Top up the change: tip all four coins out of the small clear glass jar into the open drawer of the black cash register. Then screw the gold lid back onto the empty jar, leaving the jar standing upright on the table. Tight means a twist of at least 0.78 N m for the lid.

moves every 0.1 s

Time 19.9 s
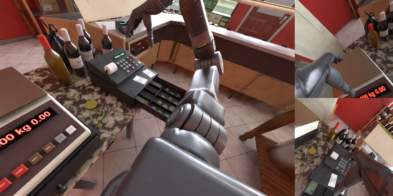C548 R497545368500600500415500552096t515488623i521606624m504606625r487607622l472604602e570552346 L400538294500600500586500448096t515512623i521394624m504394625r487393622l472396602e409510205

R500498498 L500499498
R501495498 L501495498
R502489498e502491499 L502488498e503492501
R502480497501500501500e505482497 L503479498501500501500e506483500
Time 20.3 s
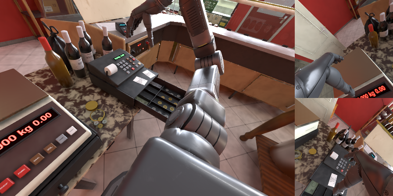C547 R496545369499600500415500552096t515488623i521606624m504606625r487607622l472604602e570553346 L399537295500600500586500448096t515512623i521394624m504394625r487393622l472396602e408512206

R502473497e508471495 L503473497e508478500
R501473498e510465494 L501473497e508479501
R500473499e511462493 L499473499e508478502
R499475499e510465493 L499476499e508478501
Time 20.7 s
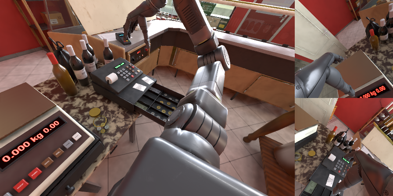C546 R490544372499600500414499552096t515488623i521606624m504606625r487607622l472604602e568549347 L393537298499600500586501449096t515512623i521394624m504394625r487393622l472396602e406513208

R499480499e507473495 L500482499e506481501
R499483499e507474495 L500484499e505483501
R499480500500500500500e508471494 L499482499e505482502
R499480499e507470494 L498482499e505482502
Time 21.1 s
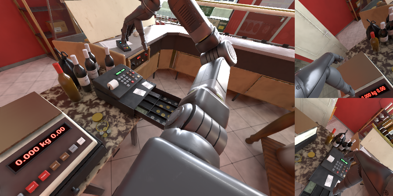C545 R486545374499600500414499552096t515488623i521606624m504606625r487607622l472604602e568544347 L389538300500600500586500449096t515512623i521394624m504394625r487393622l472396602e405514210

R499485499e505476496 L498486499500500500500e504484502
R499492499500500500500e503488499 L499494499e501489501
R498498499e500497501 L499499500500500499500
hold
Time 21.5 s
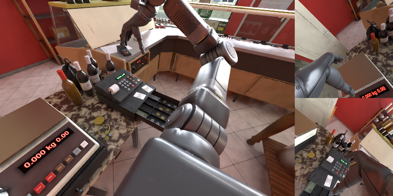C545 R483549376500600500414500551096t515488623i521606624m504606625r487607622l472604602e567543347 L387542301500600500586500449096t515512623i521394624m504394625r487393622l472396602e403515212

hold
hold
R499500497499501501500
R496504496497502502500
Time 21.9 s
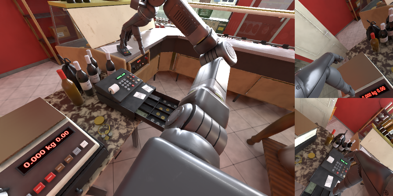C545 R483549375499600498415500552096t515488623i521606624m504606625r487607622l472604602e567544347 L387542301500600500586500449096t515512623i521394624m504394625r487393622l472396602e403515212

R491510493494503504500
R487516491492505505500
R483523488489507507500
R480528486487508509500
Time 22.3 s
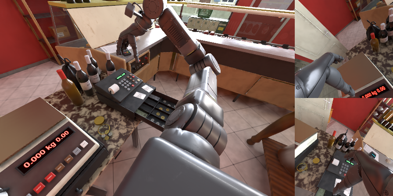C545 R477558371489598485419500559096t515488623i521606624m504606625r487607622l472604602e562557351 L387542301500600500586500449096t515512623i521394624m504394625r487393622l472396602e403515212

R479532484486510510500
R481534482486511510500
R482537480486511511500
R483538480488510512500 L501498497
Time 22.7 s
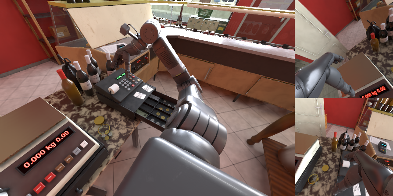C545 R468573363470590468430501571096t515488623i521606624m504606625r487607622l472604602e553583349 L387542301500600500586500449096t515512623i521394624m504394625r487393622l472396602e404515212

R485539480489511512500
R487539480489511512500
R490540479490510512500
R491541479491510512500
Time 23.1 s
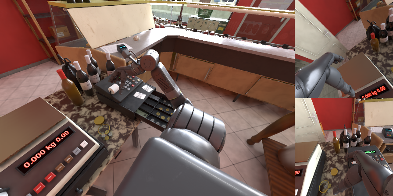C545 R462591355449577462442502581096t515488623i521606624m504606625r487607622l472604602e552607334 L387542301500600500586500449096t515512623i521394624m504394625r487393622l472396602e404515212

R493541479493510512500
R495542478493510513500
R496543478493510513500
R496545477494509514500
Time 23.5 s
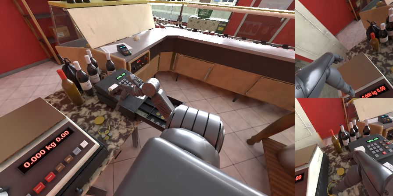C545 R459609346430561463454501589096t515488623i521606624m504606625r487607622l472604602e554625307 L387542301500600500586500449096t515512623i521394624m504394625r487393622l472396602e404515212

R497545477495509514500
R498545477495509514500e517505432
R499544478495509514500e530491452
R499542479495508514500e535484470
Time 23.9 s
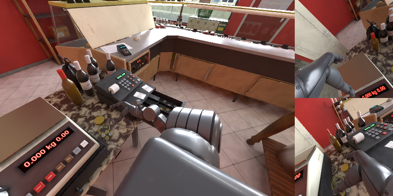C545 R458625338416544469465499594096t515488623i521606624m504606625r487607622l472604602e561628279 L387541301500600500586500449096t515512623i521394624m504394625r487393622l472396602e404515212

R499534483496506512500e528485486
R500526487497505509500e522487498
R500517491498504506500e514491502
R499510494499502503500
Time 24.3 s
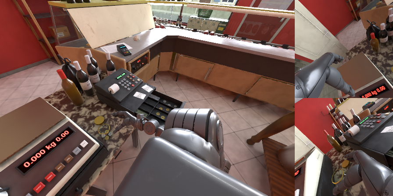C545 R457638332408530474473500596096t515488623i521606624m504606625r487607622l472604602e571623275 L387541302500600500586500449096t515512623i521394624m504394625r487393622l472396602e404515212

R499504497499501502500
R499501499
hold
R499499500
hold
R500499499
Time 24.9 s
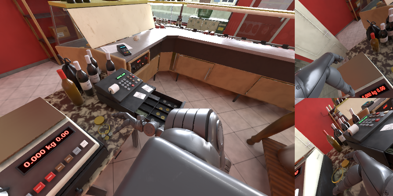C545 R457639332408529474473500596096t515488623i521606624m504606625r487607622l472604602e572622276 L387541301500600500586500449096t515512623i521394624m504394625r487393622l472396602e404515212

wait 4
R499499499
R499498499
hold
R499499499
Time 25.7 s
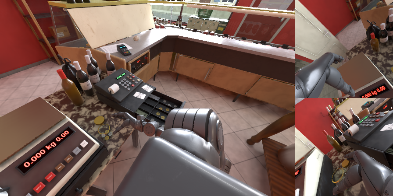C545 R457638332408529474473500596096t515488623i521606624m504606625r487607622l472604602e572622276 L387541301500600500586500449096t515512623i521394624m504394625r487393622l472396602e404515212

hold
hold
R497502499
R493505498t500502501i500498501m500497500r500497500l500498501
R488511496t500503501m500499500r500495500l500497502
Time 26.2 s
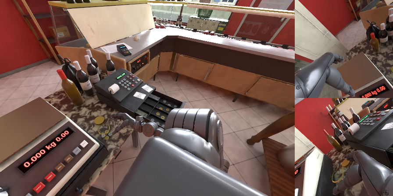C545 R455640331408529474473500596096t515489623i521605625m504605625r488605622l472603603e570623276 L387541301500600500586500449096t515512623i521394624m504394625r487393622l472396602e404515212

R483516495t500513503i500494502m500497501
R479520494t500503501i500497501m500497500
R477523494t500509502i500495501
R478522494t500496499i500501500m500500499
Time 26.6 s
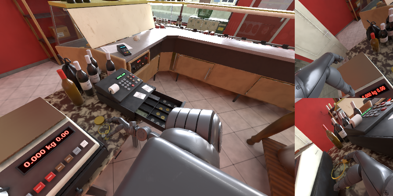C545 R446650329408529474473500596088t515498626i521599626m504602625r488602622l472601604e564627277 L387541301500600500586500449096t515512623i521394624m504394625r487393622l472396602e404515212

R480519494t500502500i500501500m500499500r500496500l500497502
R485514495t500512501i500496501m500496500
R490510497t500501499i500497500m500495500r500496500
R494506498t500499499i500501499m500495500r500495500l500498501
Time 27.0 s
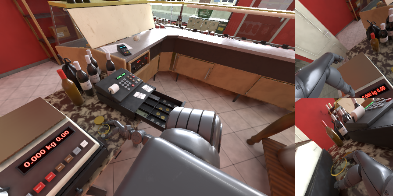C545 R441655328408528474473500596083t516499625i522597627m504598625r488597622l472598606e559629279 L387541301500600500586500449096t515512623i521394624m504394625r487393622l472396602e404515212

R496505497t499493499i500507498m500495500r500495500
R497502498m500495500r500495500l501498501
Rm500495500r500495500l501497501
Rm500495500r500495500l500497501
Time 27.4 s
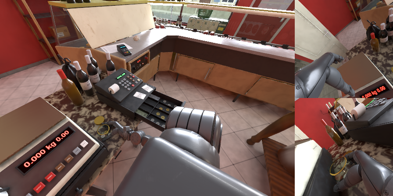C545 R440656327408529474473500596089t515494625i521604625m504592625r488590622l473595607e558630279 L387541301500600500586500449096t515512623i521394624m504394625r487393622l472396602e404515212

Rt500499500m500495500r500495500l500498501
Rm500495500r500495500l500495502
Rm500499500r500501500l500490502
Rt501514503i499494502m500498500r500504500l500501500
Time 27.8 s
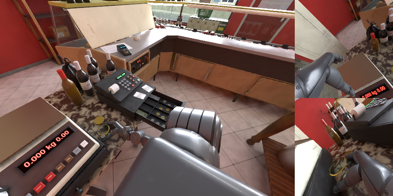C545 R440656327408529474473500596089t515492624i521604625m504589625r488589622l472587609e558630279 L387541301500600500586500449096t515512623i521394624m504394625r487393622l472396602e404515212

R500498500t501527503i499487503m500495499l500505499
R500495500t501535502i499483504m500491499r500501500
R500489500t500527500m500486498r500494500
R501481500501499500500i500488502m501484498
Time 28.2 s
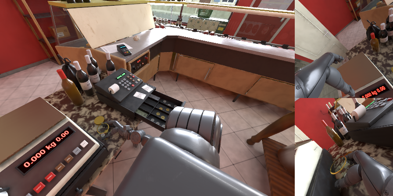C545 R440654327408529474473500596075t515503626i521597627m504590625r487591622l472593608e557630277 L387541301500600500586500449096t515512623i521394624m504394625r487393622l472396602e404515212

R502473500503499499500i500487502r500493500l500499500
R503465501506498498500r500496500e497501488
R504461502508497497500t500525500i500491501r500497500e505498503
R506461503510495497500e513495518
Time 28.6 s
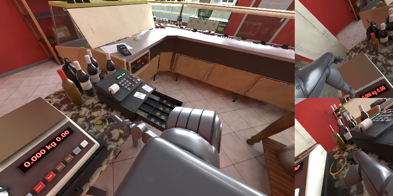C545 R442639329410535474469492595074t515502626i521593627m504589625r487590622l472592608e557630273 L387541302500600500586500449096t515512623i521394624m504394625r487393622l472396602e404515213

R507463504511494497500e515494524
R506470504511495497500e512495522
R505476503510496497500e509495518
R503484501507497498500e506496513
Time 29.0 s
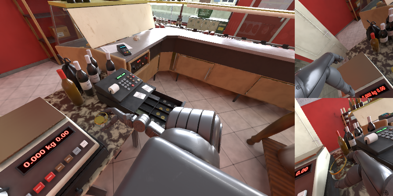C545 R444628330414543473462480590073t515503626i521593627m504589625r487590622l472592608e561628282 L387541301500600500586500449096t515512623i521394624m504394625r487393622l472396602e404515212

R502489501504498499500e504497509
R501495500502499500500e502499504
hold
hold
hold
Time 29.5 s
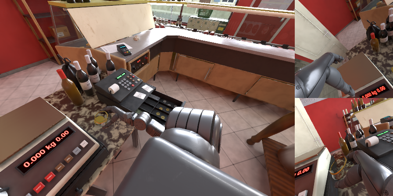C545 R445626330414544473461477589073t515503626i521593627m504589625r487590622l472592608e563627284 L387541301500600500586500449096t515512623i521394624m504394625r487393622l472396602e404515212

R502498500502501499500
R504497501503502498500t499525500i500494501r501497500
R509496502506504497500
R513496504509507495500
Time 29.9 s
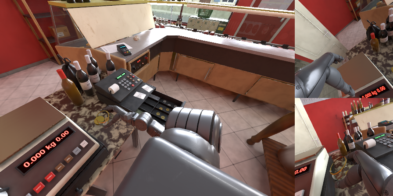C545 R448626332415548480464473589074t514503626i521593627m504589625r488590621l472592608e563627281 L387541301500600500586500449096t515512623i521394624m504394625r487393622l472396602e404515212

R519495506512509493500e503498478
R523495507513510491500e510494482
R528495510514511490500e514491485
R531497512514511489500e515491485
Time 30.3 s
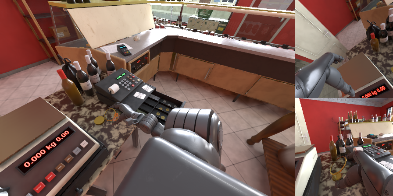C545 R459625337421561504473460587074t514503626i521593627m504589625r488590621l472592608e566625273 L387541302500600500586500449096t515512623i521394624m504394625r487393622l472396602e404515212

R535498514513511489500e514491482
R537499516513511488500e511491479
R539500517512511487500
R541502518511510487500
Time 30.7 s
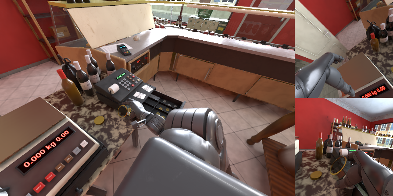C545 R476626345436571528478448583074t514503626i521593627m504589625r488590621l472592608e571621265 L387541301500600500586500449096t515512623i521394624m504394625r487393622l472396602e404515212

R543503519510510487500
R544503519509509487500
R544503520507509487500
R543504520506508488500
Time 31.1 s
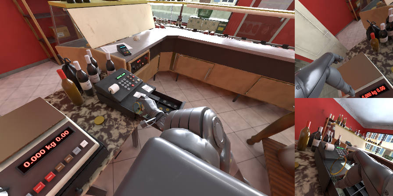C545 R496628355454577544479442579074t514503626i521593627m504589625r488590621l472592608e577616259 L387541301500600500586500449096t515512623i521394624m504394625r487393622l472396602e404515212

R543505521506508488500
R543505520505508488500
R544505521504508488500
R544505521504507489500t500524500r500496501
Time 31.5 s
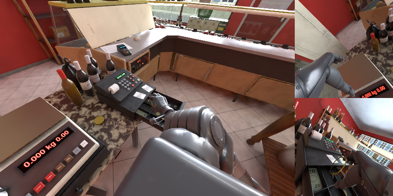C545 R515630364473580553477441577074t514503626i521593627m504589625r488590622l472592608e581611258 L387541301500600500586500449096t515512623i521394624m504394625r487393622l472396602e404515212

R543504521504506490500
R544503521503506489500r500495500
R544503521502505489500e516485510
R543502521502504490500e516485511
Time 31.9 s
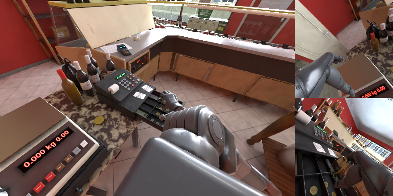C545 R535633374490581558474441577074t515503626i521593627m504589625r488589622l472592608e587606260 L387541301500600500586500449096t515512623i521394624m504394625r487393622l472396602e403515212

R538501519503503490500e513487510
R529500515503502489500e508492508
R519498511502500487500e505495507
R511498507502498486500e504496507
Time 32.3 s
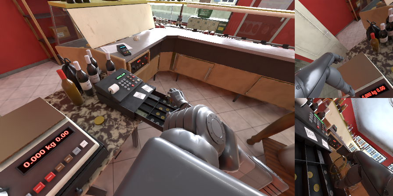C545 R547633381504579561465444575074t515503626i521593627m504589625r488589622l472592608e591602264 L387541301500600500586500449096t515512623i521394624m504394625r487393622l472396602e403515212

R502498503503497486500e504497506
R497498500503496485500t498524500i501494501m500486499r500497500
R493498499503496485500
R492499499503496485500
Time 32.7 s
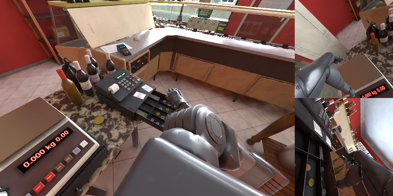C545 R547633381517574565450450570074t515503626i521593627m504589626r488590622l472592608e592601266 L387541301500600500586500449096t515512623i521394624m504394625r487393622l472396602e403515212

R492499499503495485500
R492499498502495485500
R493499497502495485500
R492499497503495485500
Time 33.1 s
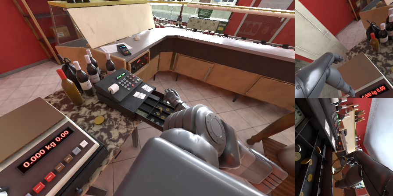C545 R545633381528566569434460564074t515503626i521593627m504589626r488590622l472592608e594600269 L387541301500600500586500449096t515512623i521394624m504394625r487393622l472396602e403515212

R492498498503495485500t497523500r500496500
R492497497502495485500
R493497497502496485500
R493497497503496485500
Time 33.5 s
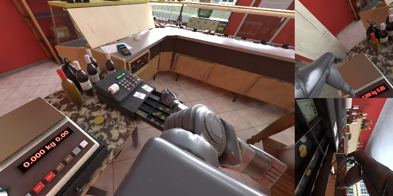C545 R542632380537556574423474558074t515503626i521593627m504589626r488590622l472592608e595598272 L387541301500600500586500449096t515512623i521394624m504394625r487393622l472396602e403515212

R493497497503495485500
R493498496502495485500
R494498496502495486500
R495498496502496486500
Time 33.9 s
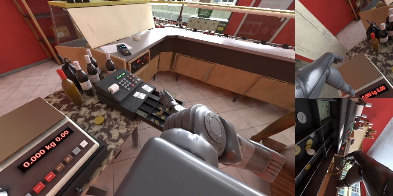C545 R540631379542544579415490551074t515503626i521593627m504589626r488590622l472592608e596596276 L387541301500600500586500449096t515512623i521394624m504394625r487393622l472396602e403515212

R495498497502497488500e500500504
R495499497502497490500e497505499
R497499498501498493500e498504498
R498499498501498496500
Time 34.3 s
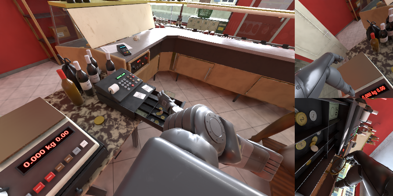C545 R539631378545537582412500548074t515503626i521593627m504589626r488590622l472592608e596597277 L387541301500600500586500449096t515512623i521394624m504394625r487393622l472396602e403515212

hold
hold
hold
R498499500498501501500
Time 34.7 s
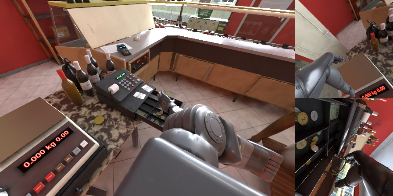C545 R539631378544536582412501547074t515503626i521593627m504589626r488590622l472592608e596597276 L387541301500600500586500449096t515512623i521394624m504394625r487393622l472396602e403515212

R495499501496502503500
R491498501493504505500
R487498501489505508500
R483499501486506511500
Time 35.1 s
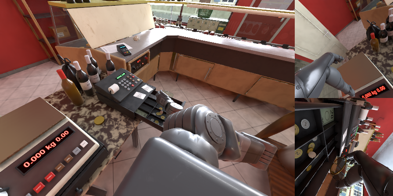C545 R536631378545548575414499552074t515503626i521593627m504589626r488590622l472592608e596596283 L387541301500600500586500449096t515512623i521394624m504394625r487393622l472396602e403515212

R480498501484507513500
R478496500482508514500
R476494498482507515500e494498532
R474493496483506516500e493499527
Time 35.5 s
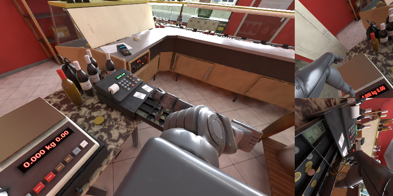C545 R525631377538576552422497562074t515503626i521593627m504589626r488590622l472592608e594596297 L387541301500600500586500449096t515512623i521394624m504394625r487393622l472396602e403515212

R473491494484505517500e492501522
R472489493485504518500
R470488491485503518500 L499500499
R468487489485502519500
